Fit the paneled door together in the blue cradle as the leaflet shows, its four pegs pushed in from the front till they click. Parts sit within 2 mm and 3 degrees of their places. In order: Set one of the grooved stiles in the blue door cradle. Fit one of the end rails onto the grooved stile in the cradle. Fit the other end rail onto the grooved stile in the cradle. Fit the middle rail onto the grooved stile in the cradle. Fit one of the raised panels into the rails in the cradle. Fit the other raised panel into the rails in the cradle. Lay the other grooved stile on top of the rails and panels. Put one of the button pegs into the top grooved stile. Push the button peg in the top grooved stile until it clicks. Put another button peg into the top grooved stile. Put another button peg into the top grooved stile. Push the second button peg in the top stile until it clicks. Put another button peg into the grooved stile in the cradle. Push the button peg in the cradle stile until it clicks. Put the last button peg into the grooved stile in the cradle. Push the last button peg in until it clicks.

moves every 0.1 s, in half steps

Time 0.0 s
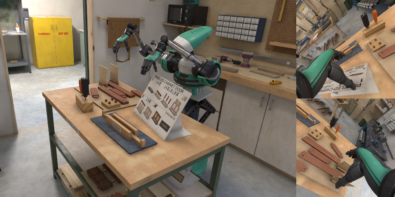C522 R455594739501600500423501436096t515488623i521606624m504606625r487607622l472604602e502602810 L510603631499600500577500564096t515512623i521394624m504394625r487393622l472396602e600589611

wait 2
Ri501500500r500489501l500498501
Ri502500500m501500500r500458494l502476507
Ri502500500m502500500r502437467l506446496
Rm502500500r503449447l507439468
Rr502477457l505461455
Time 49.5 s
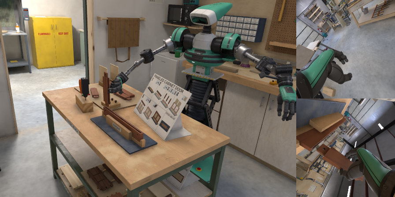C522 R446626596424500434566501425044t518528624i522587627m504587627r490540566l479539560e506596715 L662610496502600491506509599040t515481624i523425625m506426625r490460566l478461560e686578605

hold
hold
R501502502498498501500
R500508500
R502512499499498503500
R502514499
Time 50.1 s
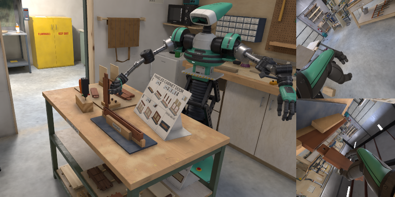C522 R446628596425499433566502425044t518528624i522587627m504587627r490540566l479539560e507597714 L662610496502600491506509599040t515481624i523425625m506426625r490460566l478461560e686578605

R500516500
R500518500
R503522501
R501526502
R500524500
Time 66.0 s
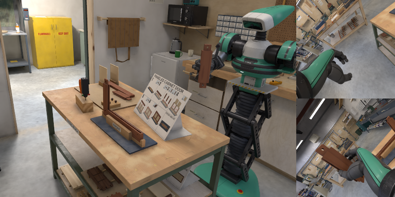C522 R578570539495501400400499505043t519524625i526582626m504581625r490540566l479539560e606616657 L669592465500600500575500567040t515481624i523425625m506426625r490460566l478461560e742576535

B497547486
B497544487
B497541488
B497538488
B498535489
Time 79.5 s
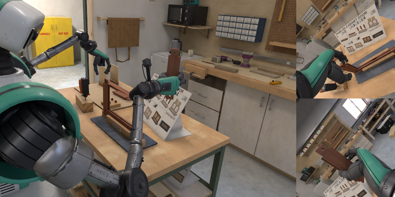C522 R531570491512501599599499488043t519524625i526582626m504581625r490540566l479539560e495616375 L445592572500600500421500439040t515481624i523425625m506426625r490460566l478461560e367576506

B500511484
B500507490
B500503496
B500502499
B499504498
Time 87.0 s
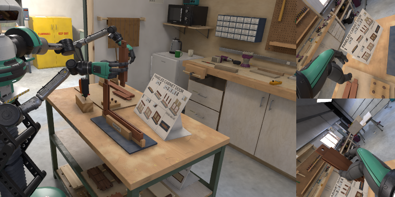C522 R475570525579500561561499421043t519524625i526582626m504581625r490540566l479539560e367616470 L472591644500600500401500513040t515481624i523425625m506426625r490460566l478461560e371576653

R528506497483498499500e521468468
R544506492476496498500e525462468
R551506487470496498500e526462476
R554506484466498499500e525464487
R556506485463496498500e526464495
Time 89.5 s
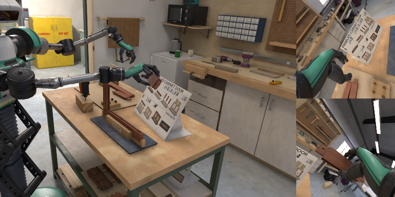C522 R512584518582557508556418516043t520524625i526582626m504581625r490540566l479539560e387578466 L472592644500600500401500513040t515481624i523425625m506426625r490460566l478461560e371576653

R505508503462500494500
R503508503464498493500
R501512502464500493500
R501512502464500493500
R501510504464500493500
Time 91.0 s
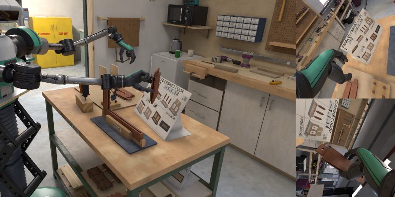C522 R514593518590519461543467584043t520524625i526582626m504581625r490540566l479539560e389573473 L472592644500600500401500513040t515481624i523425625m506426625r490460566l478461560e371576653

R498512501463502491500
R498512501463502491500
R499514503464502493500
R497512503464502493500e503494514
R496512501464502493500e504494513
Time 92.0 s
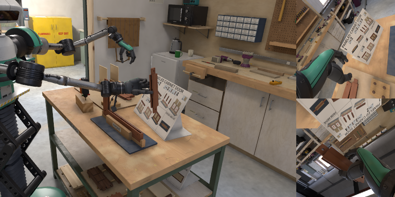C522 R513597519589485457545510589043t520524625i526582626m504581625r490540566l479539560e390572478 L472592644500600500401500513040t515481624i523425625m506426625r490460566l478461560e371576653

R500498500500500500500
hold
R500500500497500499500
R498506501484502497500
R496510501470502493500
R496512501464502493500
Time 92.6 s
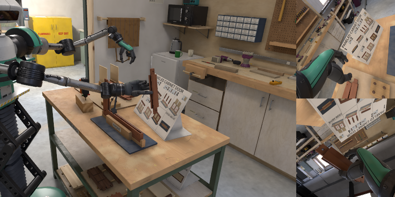C522 R513598519588476459546522586043t520524625i526582626m504581625r490540566l479539560e390573479 L472592644500600500401500513040t515481624i523425625m506426625r490460566l478461560e371576653

R497512499464504493500
R497512499464504493500
R496512499464502493500
R496510499462504494500
R496510499462504494500e497518503
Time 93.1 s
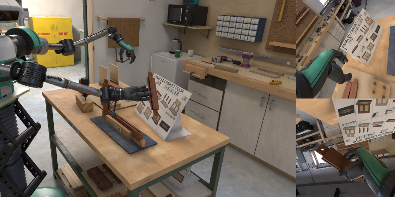C522 R512601519585458467551547572043t520524625i526582626m504581625r490540566l479539560e390575482 L472592644500600500401500513040t515481624i523425625m506426625r490460566l478461560e371576653

R494510500464504493500e496526499
R495512497464504493500e496526499
R495510497464504493500e496520501
R495512497464502493500e498518501
R495510497462502494500e497512499
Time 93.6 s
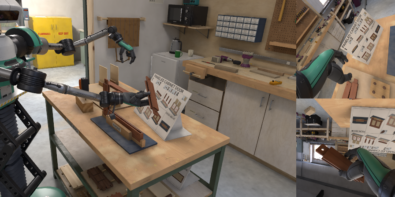C522 R511603519581445480556563554043t520524625i526582626m504581625r490540566l479539560e389581482 L472592644500600500401500513040t515481624i523425625m506426625r490460566l478461560e371576653

R495510497462504494500e496514501
R494508500464504493500e496514501
R494510500464504493500
R493508498462504494500
R493508498463504496500
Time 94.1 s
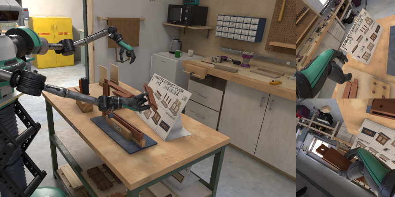C522 R509606520577436500562575524043t520524625i526582626m504581625r490540566l479539560e388583483 L472592644500600500401500513040t515481624i523425625m506426625r490460566l478461560e371576653

R493508498465504495500
R493508498465506495500
R493508498463506496500
R494508500463504496500
R493506498463504496500
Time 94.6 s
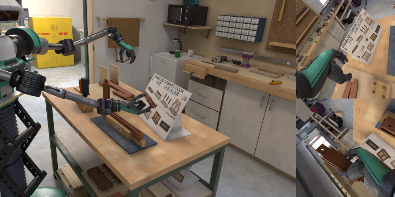C522 R507608520575436517565576498043t520524625i526582626m504581625r490540566l479539560e388584482 L472592644500600500401500513040t515481624i523425625m506426625r490460566l478461560e371576653

R491506499463504496500
R491506499463504496500e499504490
R493506498463504496500
R491506499463504498500
R490506501463504498500e499504485
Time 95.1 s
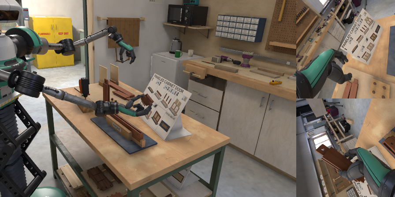C522 R505611521574444538567567467043t520524625i526582626m504581625r490540566l479539560e388584480 L472592644500600500401500513040t515481624i523425625m506426625r490460566l478461560e371576653

R491506499463504496500
R491506499463504496500
R490504501463504498500
R490504501463504498500e499500484
R489502499463504498500e498500482
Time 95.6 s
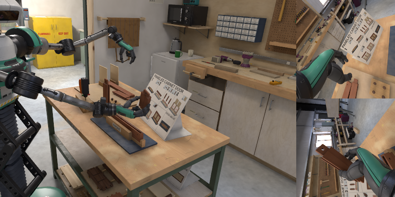C522 R503613521574457551567551446043t520524625i526582626m503581625r490540566l479539560e387584476 L472592644500600500401500513040t515481624i523425625m506426625r490460566l478461560e371576653

R485502501463504498500
R484502501463504498500
R484504503462504500500e500496481
R485502505462504500500e498496482
R486504503462504500500e499492485
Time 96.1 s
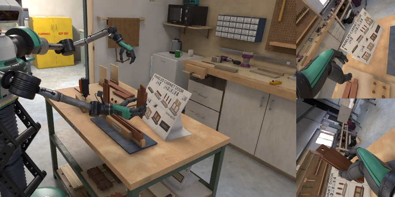C522 R499615522577476560564529429043t520524625i526582626m503581625r490540566l479539560e387582471 L472592644500600500401500513040t515481624i523425625m506426625r490460566l478461560e371576653

R484502503464504500500e499496485
R484504503464504500500e497500484
R486506503466504499500
R489512504470504500500
R491522503477502499500
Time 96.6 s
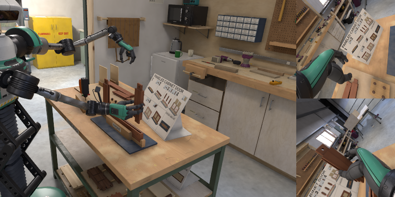C522 R495619523579497561561503421043t520524625i526582626m503581625r490540566l479539560e387581468 L472592644500600500401500513040t515481624i523425625m506426625r490460566l478461560e371576653

R494528502485500501500
R496528501494500500500
R498524501
R498514501
hold
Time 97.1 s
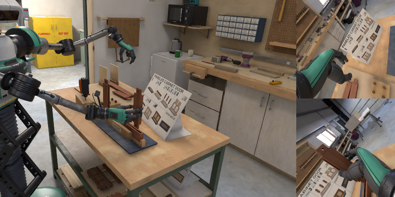C522 R494625523579500561561499421043t520524625i526582626m503581625r490540566l479539560e387584470 L472592644500600500401500513040t515481624i523425625m506426625r490460566l478461560e371576653

R499500498
hold
hold
R504502499497502499500
R508506497
R508508497e496520506
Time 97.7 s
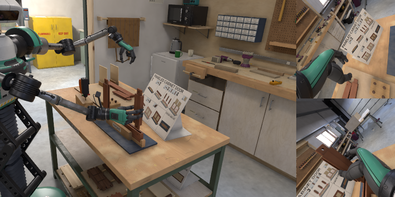C522 R495626523580500561561498420043t520524625i526582626m503581625r490540566l479539560e387585472 L472592644500600500401500513040t515481624i523425625m506426625r490460566l478461560e371576653

R509510497499500496500
R509512495497502497500
R508512497
R505512496
R502514499499500498500
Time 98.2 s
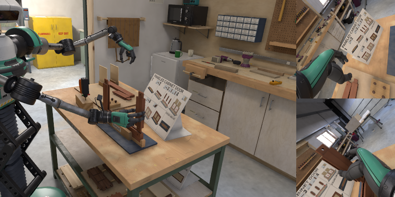C522 R498629522580500560560496420043t520524625i526582626m503581625r490540566l479539560e386589475 L472592644500600500401500513040t515481624i523425625m506426625r490460566l478461560e371576653

R500516500
R498518501
R497520499
R499522498
R500522500
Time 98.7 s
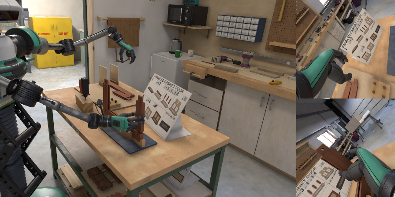C522 R498635522580499560560496420043t520524625i526582626m503581625r490540566l479539560e384593479 L472592644500600500401500513040t515481624i523425625m506426625r490460566l478461560e371576653

R498518501
R500508500
R500504500
hold
hold
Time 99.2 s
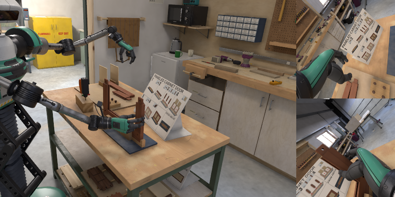C522 R498637522580499560560495420043t520524625i526582626m503581625r490540566l479539560e383595482 L472591644500600500401500513040t515481624i523425625m506426625r490460566l478461560e371576653

Rt500518495i499490499m500491498 L496518512500494500500t500506500i500494500m500494500
Rt499500500i500499500m500499500 L492538526500486500500t500510500i500490500m500490500
Rt500499500i500501500m500501500 L486556539500478500500
R497500499t500499500i500502500m500502500 L481570551500472500500
R487500492t500499500i500502500m500502500 L479580556500470500500
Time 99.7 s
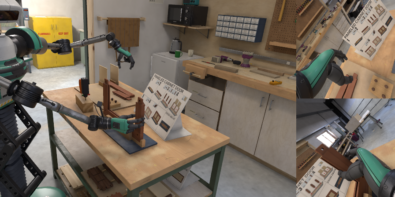C522 R498637522580499560560495420047t521521625i526584626m503583625r490540566l479539560e383595481 L469603652500600500400500498059t515490624i523416625m506416625r490460566l478461560e364577657

R477498482t499498500i500503500m500503500 L478584558500468500500
R466496469t497488499i499508499m501509500 L478584558502468499500
R462490456t496483499i498511499m502512500 L478584558502468499500
R463480441t496486499i498507499m502508500 L478586558500466500500
R467470429t497493500i499501500m502501500 L478586560500466500500
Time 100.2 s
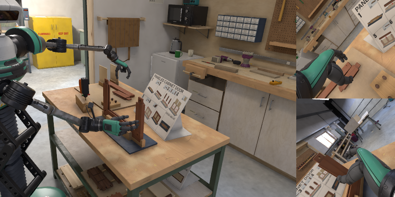C522 R489635512580500560559496420073t517506624i525594625m505594625r490540566l479539560e383590464 L464626667500600500405500468059t515490624i523416625m506416625r490460566l478461560e355576661

R476460417i499497500m501497500 L480586560502468499500
R484450408i499496500m501496500 L479586558502468499500
R486446403i500496500m500496500 L479584556502468499500
R486446401i500498500e466448425 L480582553502470499500
R488446401m500499500 L483578544500476500500
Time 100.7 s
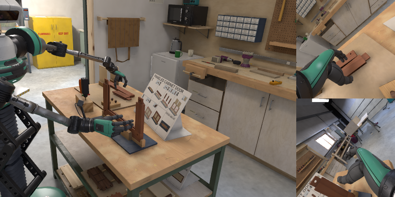C522 R484621485580500560560496420070t515504625i524590625m506589625r490540566l479539560e376578442 L458651684500600500420500440059t515490624i523416625m506416625r490460566l478461560e355582660

R488446403 L488568534500482500500
R488446403 L492554520502488499500
R486446403 L497538510502494499500
R487450405 L499520503
R487454412
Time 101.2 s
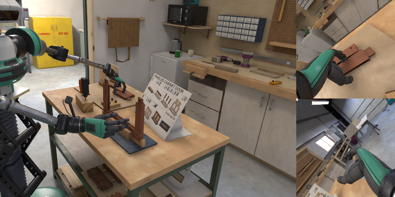C522 R480607460580499560560496420071t515504625i524590625m506589625r490540566l479539560e363569426 L456662688500600500425500434059t515490624i523416625m506416625r490460566l478461560e358588657

R490460425e463478470
R492468444e472480480
R496482470
hold
hold
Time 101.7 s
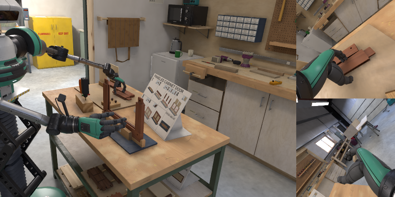C522 R479602450580499560560496420071t515504625i524590625m506589625r490540566l479539560e357565421 L456662688500600500425500434059t515490624i523416625m506416625r490460566l478461560e358588657

hold
hold
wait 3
L504502501
L509504501
L509504501
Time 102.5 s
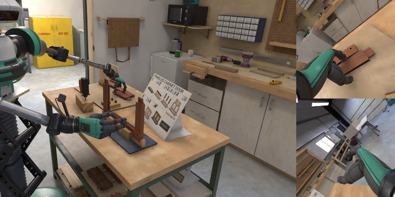C522 R479602450580499560560496420071t515504625i524590625m506589625r490540566l479539560e357565421 L457663688500600500425500434059t515490624i523416625m506416625r490460566l478461560e359589656

L508506499501500502500
L504506501
L503506501
L500506500
L500506500
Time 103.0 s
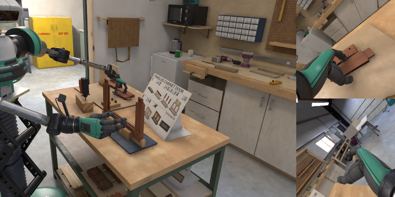C522 R479602450580499560560496420071t515504625i524590625m506589625r490540566l479539560e357565421 L459664688499600500425500434059t515490624i523416625m506416625r490460566l478461560e360591655

L498508501
L500500500
Lm500499501
hold
hold
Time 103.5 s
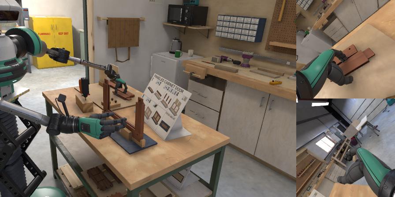C522 R479602450580499560560496420071t515504625i524590625m506589625r490540566l479539560e357565421 L459664688499600500425500434060t515491624i523416625m506416625r490460566l478461560e361591655

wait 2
L497502499
L494502496
L491504492
L488504489
L485504488
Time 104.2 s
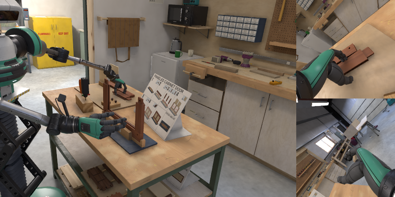C522 R479602450580499560560496420071t515504625i524590625m506589625r490540566l479539560e357565421 L458664687500600501425500434061t515491624i523416625m506414625r490460566l478461560e359590656

L485504488
L488504489
L488504489m500503500
Lm500504500
Lm500505500
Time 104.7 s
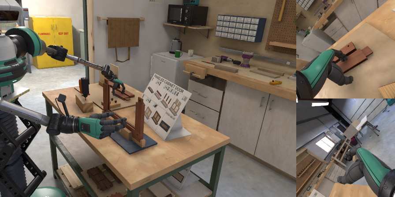C522 R479602450580499560560496420071t515504625i524590625m506589625r490540566l479539560e357565421 L455664685500600501425500434061t515491624i523416625m506413625r490460566l478461560e356588658

hold
Lm500505500
Lm500505500
Lm500505500
L500498500m500505500
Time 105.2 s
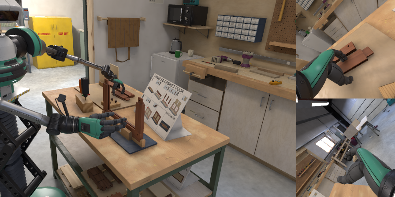C522 R479602450580499560560496420071t515504625i524590625m506589625r490540566l479539560e357565421 L455664685500600501425500434060t515491624i523416625m506415625r490460566l478461560e356588658

L503494503
L513494513500502500500m500502500
L518498517m500498500
L515506512m500497500
L508512506m500497500
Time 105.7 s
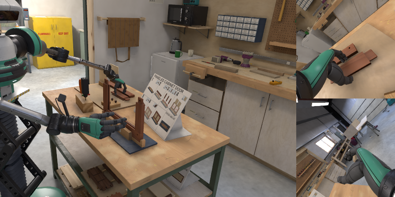C522 R479602450580499560560496420071t515504625i524590625m506589625r490540566l479539560e357565421 L457664687499600500424500435059t515491624i523416625m506417625r490460566l478461560e359590656

L500512500
L492508494
L487504492
L487502492
L492508494
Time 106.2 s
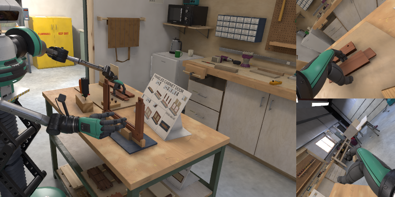C522 R479602450580499560560496420071t515504625i524590625m506589625r490540566l479539560e357565421 L455666686500600501424500435060t515491624i523415625m506415625r490460566l478461560e357590656

L499514498
L500512500
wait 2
L500498500
Lt501491500i498507500m498507500
Lt502477501i498509502m497510502
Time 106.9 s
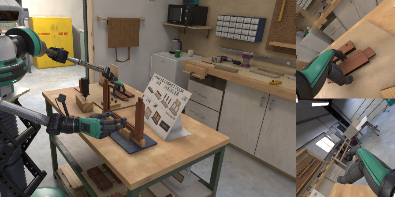C522 R479602450580499560560496420071t515504625i524590625m506589625r490540566l479539560e357565421 L455668686500600501424500435057t516489624i523417625m506417625r490460566l478461560e358591656

Lt502473498i500516498m498516496
Lt505463489i501517497m499516495
Lt504462486i502517497m500516495
Li502517497m500516495
Lt502464487i502517497
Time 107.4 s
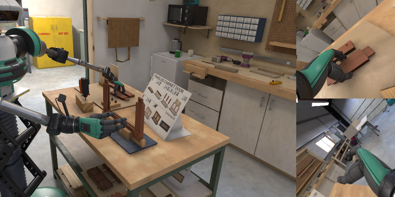C522 R479602450580499560560496420071t515504625i524590625m506589625r490540566l479539560e357565421 L456668686499600501424500435042t519478625i525421626m503422626r490460566l478461560e358591656

Li500518497
hold
hold
L500488500
L500476500500502500500
L501460497
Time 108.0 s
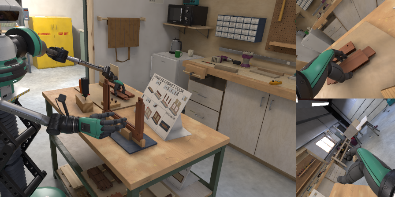C522 R479602450580499560560496420071t515504625i524590625m506589625r490540566l479539560e357565421 L456666686500600501424500435042t519478625i527421626m503422626r490460566l478461560e357590657

L506450492501502502500
L515440482503506503500
L524434471506512504500
L535426461510516505500
L543422452511518507500
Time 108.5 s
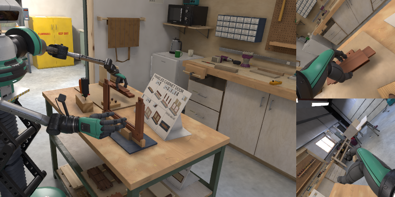C522 R479602450580499560560496420071t515504625i524590625m506589625r490540566l479539560e357565421 L459652682497600504420500440042t519478625i527421626m503422626r490460566l478461560e358585658

L546420442513520508500
L545420438514524510500
L543424435516526509500
L543426433518526509500
L539430428520528508500
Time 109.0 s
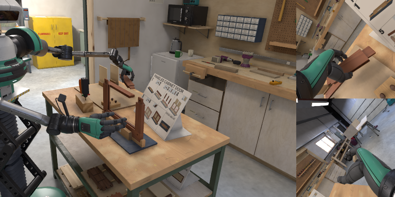C522 R479602450580499560560496420071t515504625i524590625m506589625r490540566l479539560e357565421 L472629665491597521408500461042t519478625i527421626m503422625r490460566l478461560e369586652

L536432426519530506500
L534438425519530506500
L532440426519530506500
L527444425521530506500
L526448426520530504500e531488475
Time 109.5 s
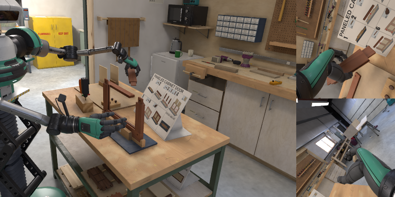C522 R479602450580499560560496420071t515504625i524590625m506589625r490540566l479539560e357565421 L481612646494591541401499487042t519478625i527421626m503422625r490460566l478461560e379585645

L523452425522530501500e530486477
L519456426522528501500
L515462425521528499500
L515464425521530499500
L511470427523530499500
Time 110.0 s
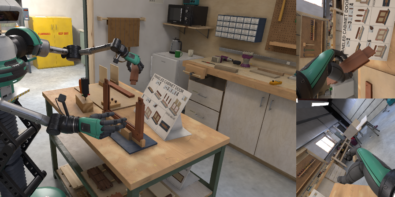C522 R479602450580499560560496420071t515504625i524590625m506589625r490540566l479539560e357565421 L487601626507581558401498514042t519478625i527421626m503422625r490460566l478461560e387582638

L507474426522528497500
L503480427521528495500
L501482428523528492500
L499488429523528492500
L496492427523528492500
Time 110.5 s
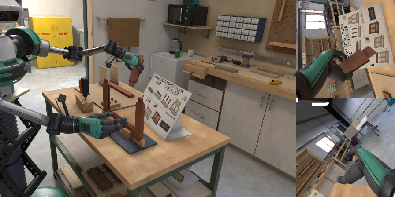C522 R479602450580499560560496420071t515504625i524590625m506589625r490540566l479539560e357565421 L489595607528566570408497539042t519478625i527421626m503422625r490460566l478461560e390583634

L493498429524526490500
L490504427523526488500e504504492
L486508429523526486500
L483510430523524486500
L478520429522524484500
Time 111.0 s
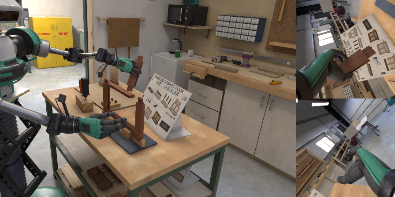C522 R479602450580499560560496420071t515504625i524590625m506589625r490540566l479539560e357565421 L487596588551545573419496559042t519478625i527421626m503422625r490460566l478461560e391585631

L478524429521524482500
L472532431521522482500
L469538432521522480500
L463548434521520480500
L459556436520518478500e495528485
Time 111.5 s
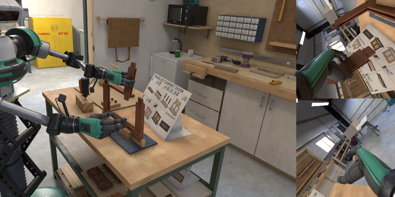C522 R479602450580499560560496420071t515504625i524590625m506589625r490540566l479539560e357565421 L480604569571520567432495573042t519478625i527421626m503422625r490460566l478461560e389592628

L457562443516516480500
L461566454513514483500
L469562466511510488500
L480554479508506491500
L490542491
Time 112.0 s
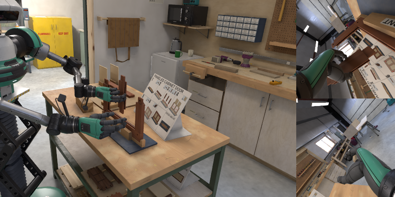C522 R479602450580499560560496420071t515504625i524590625m506589625r490540566l479539560e357565421 L472620557580502560440495580042t519478625i527421626m503422625r490460566l478461560e387601624

L497530497
L500514500
hold
hold
hold
L501504502502500499500
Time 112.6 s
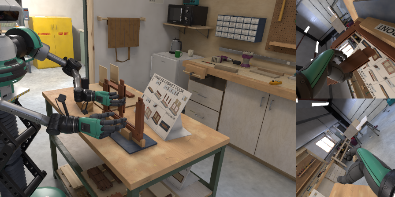C522 R479602450580499560560496420071t515504625i524590625m506589625r490540566l479539560e357565421 L471624557580501560440495580042t519478625i527421626m503422625r490460566l478461560e387602623

L499510504
L499514503
L499514503502500499500
L498514501
L498514501
